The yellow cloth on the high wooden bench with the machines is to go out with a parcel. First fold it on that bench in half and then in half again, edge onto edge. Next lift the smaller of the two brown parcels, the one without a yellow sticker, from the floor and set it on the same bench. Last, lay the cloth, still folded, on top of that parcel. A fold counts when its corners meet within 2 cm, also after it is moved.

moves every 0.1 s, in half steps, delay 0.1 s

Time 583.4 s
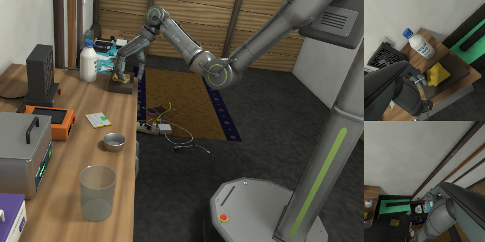C529 R513408618500600500413500550114t518487647i525624648m505625649r485625645l467623622e591419608 L471623542517598487598485516041t518473648i525414649m505415649r485415645l467413630e553590502

L504492506506462512500i500501500
L502492506506462512500
L504494506504462512500
L504496508504462512500
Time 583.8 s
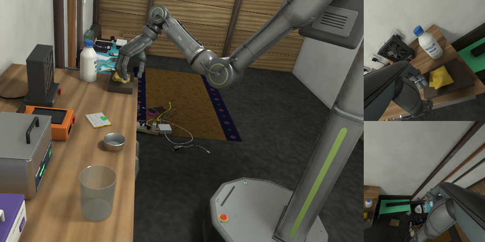C529 R513408618500600500413500550114t518487647i525624648m505625649r485625645l467623622e591419608 L471622543513599493593490536040t518473648i525415649m505415649r485415645l467413630e554590505

L504500508502462512500
L502502510502460512500
L502506510502460512500
L502506510502462512500
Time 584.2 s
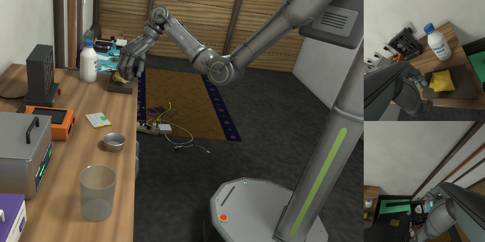C529 R513408618500600500413500550114t518487647i525624648m505625649r485625645l467623622e591419608 L471622545507600497582495557040t518473648i525415649m505415649r485415645l467413630e555590509

L502508508500464512500
L502506508500466512500
L504512508500472510500
L504522506502480506500
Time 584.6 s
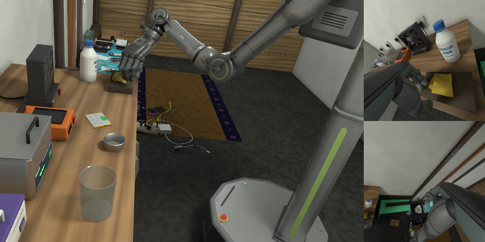C529 R513408618500600500413500550114t518487647i525624648m505625649r485625645l467623622e591419608 L470624546501600499569500573040t518473648i525415649m505415649r485415645l467413630e556588514

L504524502
L502516500
L502506500
hold
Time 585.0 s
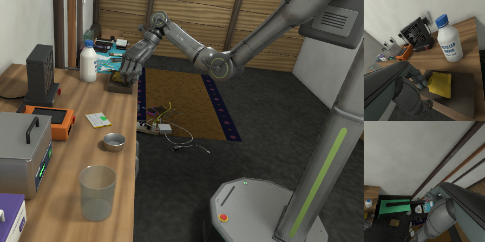C529 R513408618500600500413500550114t518487647i525624648m505625649r485625645l467623622e591419608 L470628547499600499564501577040t518473648i525415649m505415649r485415645l467413630e556588515

hold
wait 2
L502500500
L502502500
L502504500
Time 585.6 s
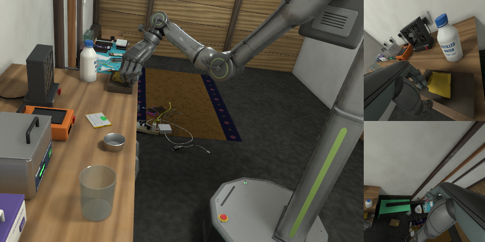C529 R513408618500600500413500550114t518487647i525624648m505625649r485625645l467623622e591419608 L470628547499600499564501577040t518473648i525415649m505415649r485415645l467413630e556588515

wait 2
L504502500500500500500
Lm499501500
Li501500500
hold
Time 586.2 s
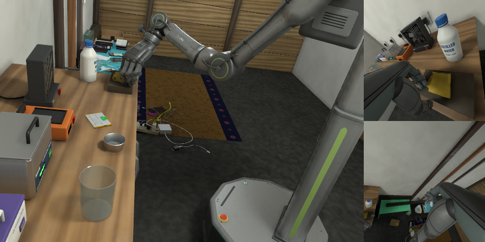C529 R513408618500600500413500550114t518487647i525624648m505625649r485625645l467623622e591419608 L470628547499600499564502577040t518473648i525416649m505415649r485415645l467413630e556588516

hold
L504502500502500500500m500500499
L504502500504500504500
Lm501499500
L504504500
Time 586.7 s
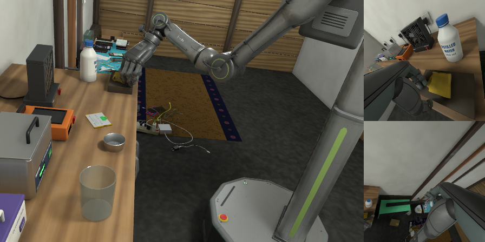C529 R513408618500600500413500550114t518487647i525624648m505625649r485625645l467623622e591419608 L470628546497600500564502577039t518473648i525416649m504416648r485415645l467413630e557588515

hold
hold
L502502500502502500500i500505501
hold
Li500506500
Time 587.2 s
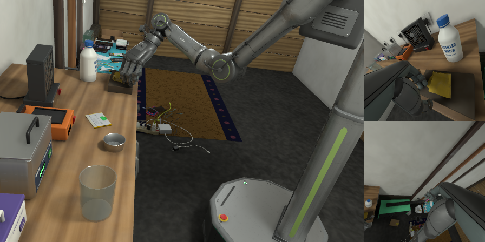C529 R513408618500600500413500550114t518487647i525624648m505625649r485625645l467623622e591419608 L470628546496600500564502577039t518473648i525416649m505416649r485415645l467413630e558589515

Li500505499
hold
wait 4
L504488504
L502474506502506500500
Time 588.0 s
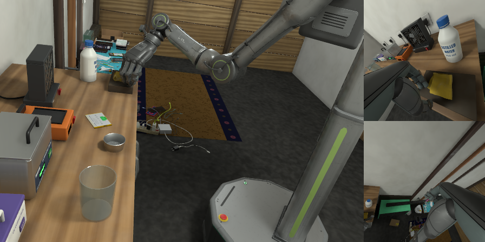C529 R513408618500600500413500550114t518487647i525624648m505625649r485625645l467623622e591419608 L470628546496600501564502577037t518473648i525422649m505415649r485415645l467413630e558589515

L498464514502514500500
L495464518504522500500
L495470520504524500500
L495478518504522500500
